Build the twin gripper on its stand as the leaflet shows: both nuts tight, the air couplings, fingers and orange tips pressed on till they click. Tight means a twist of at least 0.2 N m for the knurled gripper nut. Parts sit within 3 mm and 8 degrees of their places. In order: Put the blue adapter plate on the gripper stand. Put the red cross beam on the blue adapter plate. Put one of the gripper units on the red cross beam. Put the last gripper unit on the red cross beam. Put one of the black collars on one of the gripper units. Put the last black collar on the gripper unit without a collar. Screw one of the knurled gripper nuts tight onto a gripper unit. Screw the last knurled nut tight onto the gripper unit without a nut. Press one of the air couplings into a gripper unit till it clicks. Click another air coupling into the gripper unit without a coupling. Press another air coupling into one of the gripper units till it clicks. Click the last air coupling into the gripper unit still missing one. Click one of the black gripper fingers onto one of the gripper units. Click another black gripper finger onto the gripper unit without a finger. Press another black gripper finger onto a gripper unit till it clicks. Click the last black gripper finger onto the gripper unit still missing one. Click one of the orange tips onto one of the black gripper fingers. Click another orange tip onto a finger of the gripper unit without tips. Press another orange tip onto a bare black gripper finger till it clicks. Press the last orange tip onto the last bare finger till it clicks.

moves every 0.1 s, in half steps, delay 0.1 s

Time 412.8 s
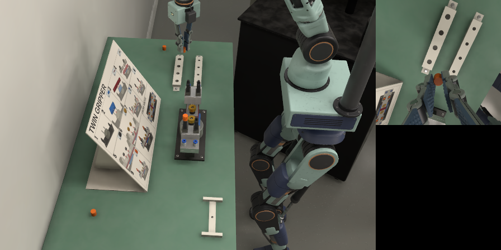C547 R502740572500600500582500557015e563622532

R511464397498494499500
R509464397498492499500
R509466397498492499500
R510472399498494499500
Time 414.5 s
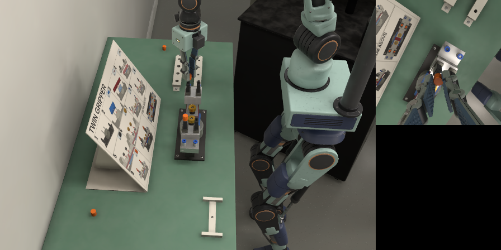C547 R506734530501600499575500566015e579616524

R500508500
R500510500
R500510500
R500508500
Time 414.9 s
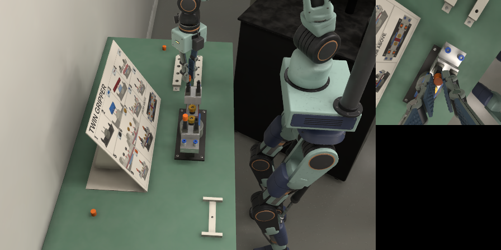C547 R506736530500600499575500566015e578616523

hold
hold
hold
R502512501
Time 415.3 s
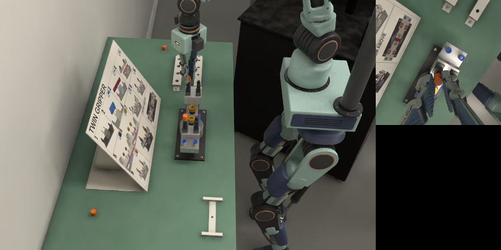C547 R506736530500600499575500566015e577616523

R502520501
R502522501
R502522501
hold
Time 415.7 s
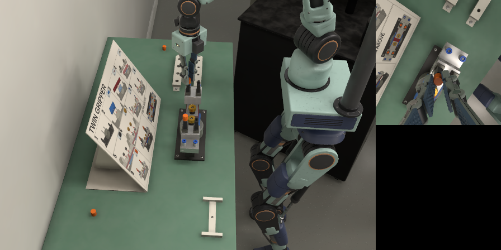C547 R506739530500600499575500566015e576617523

hold
R503508499
R503506499
R503504499
hold
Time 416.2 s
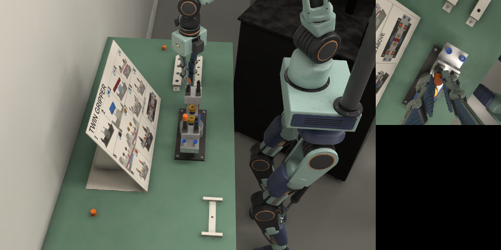C547 R506739530500600500575500566015e576617523

hold
R500500500500500500500
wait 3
R500500500500500500510
R500500500500500500509
hold
hold
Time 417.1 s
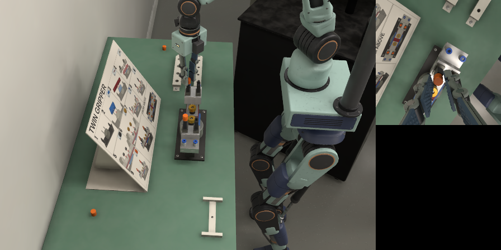C547 R506739530500600500575500566024e577617523

R500494500
R500478500
R500462504
R498452519
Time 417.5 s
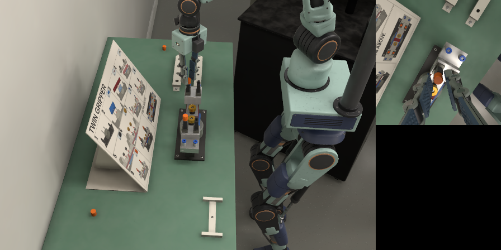C547 R506735530500600500575500566024e579616524

R491458540
R482478569
R478500589
R476516597
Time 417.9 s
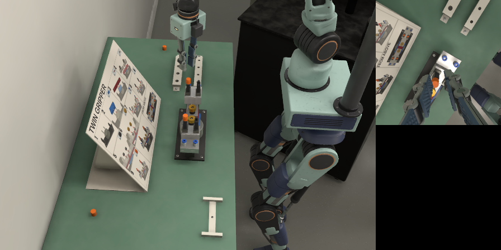C547 R503728541500600499575501566024e577616527

R475526600501500498508
R474530602
R476534599
R478534598501500503500
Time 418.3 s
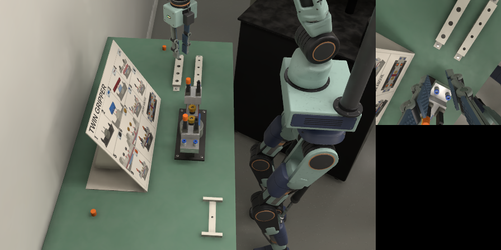C547 R498734564501600499575500566032e564621531

R476536599
R476538599
R476538597
R476540597
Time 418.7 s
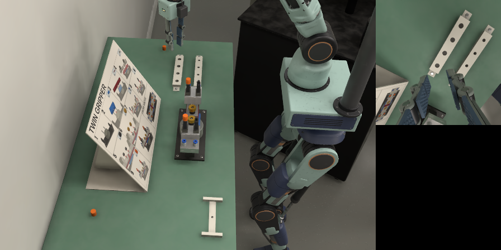C547 R492742586501600499575500566032e551630541

R477542595
R477542595
R475544594
R476546592
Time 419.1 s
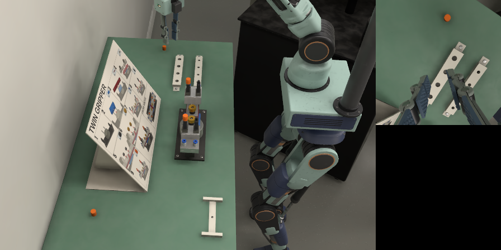C547 R487751607501600499575500566032e540642554

R478550589e466568557
R479556581
R482558564
R488552541
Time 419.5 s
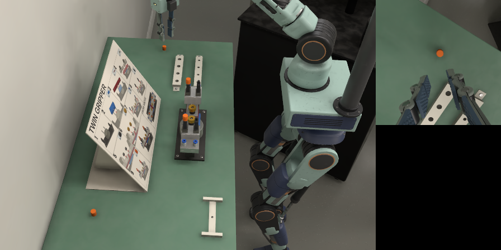C547 R483763625501600499575500566032e534658567

R494538519
R496518505
hold
hold
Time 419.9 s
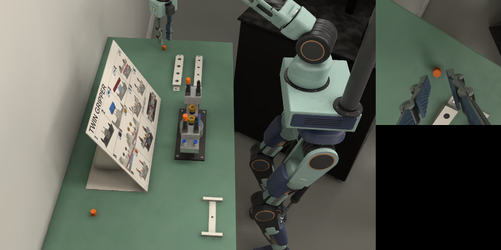C547 R482770630500600499575500566032e533662570

hold
R496520498
R495540498
R496544498
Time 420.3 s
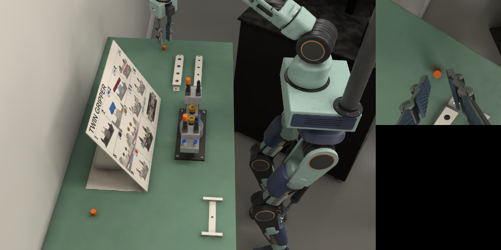C547 R481773629500600499575500566032e532664570

R498534499
R500518500
hold
hold
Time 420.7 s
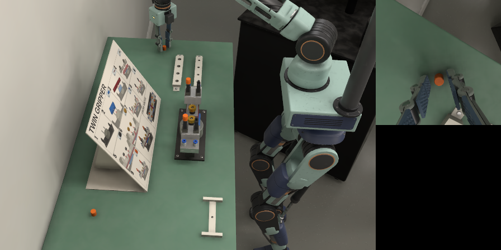C547 R481779629500600500575500566032e531667571

R500500500499500502476
hold
hold
hold
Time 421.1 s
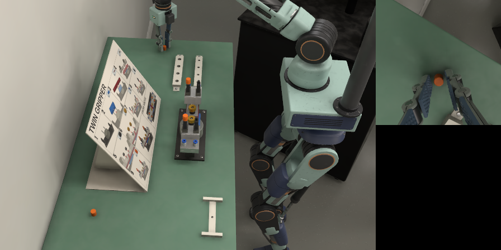C547 R481779629499600499575501566015e531667571

hold
hold
hold
hold
R502474496
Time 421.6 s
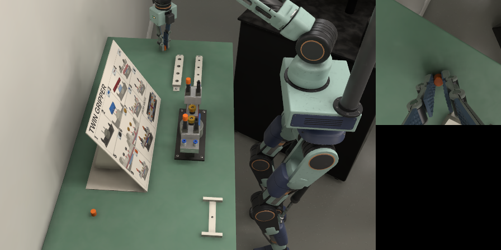C547 R481779629499600499575501566015e531667571

R503448488500498500500
R510430467500496500500
R520428445501494498500
R524432427501494498500
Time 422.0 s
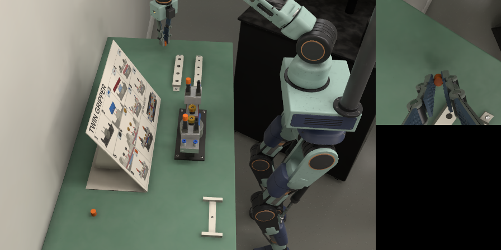C547 R482767624499600500574501568015e535654564

R527442420499494497500
R529450415499494497500
R529454410498494499500
R530456408498494499500e540444439
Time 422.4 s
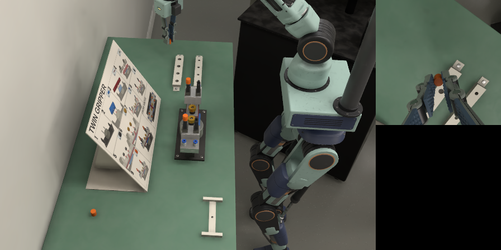C547 R489755606498600500570501571015e544638551

R529458410499494497500
R530460408499496497500
R532460409499496497500
R532462409498494499500
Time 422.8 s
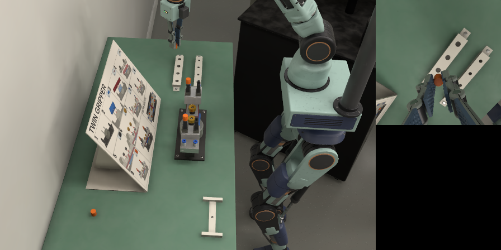C547 R495746586498600500568501574015e555626538

R530464408498494499500
R529464406499494497500
R531464406499494497500
R531468406498494499500
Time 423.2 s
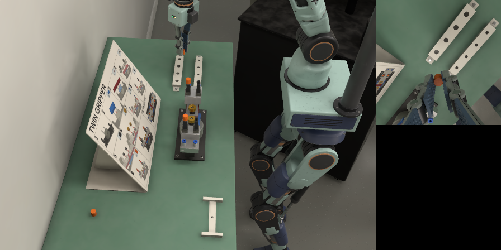C547 R502737565499600500564501577015e570618531

R531470406498494499500
R532470405499494497500
R532474405498494499500
R528486412498494499500
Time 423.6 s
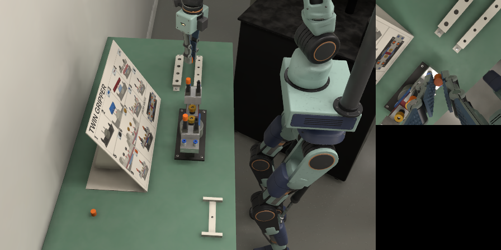C547 R509731545499600500560501580015e585614529

R525498424498492499500
R516514446
R509526471498496499500
R503520488
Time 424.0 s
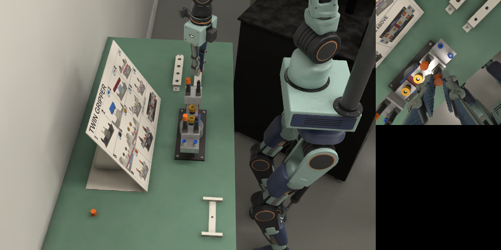C547 R514731530499600499557501582015e588613528

hold
R500500500
hold
hold
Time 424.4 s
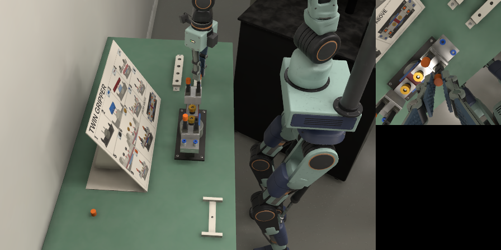C547 R514733529499600499556502583015e588613528

hold
R501504503
R501508503
R501508503
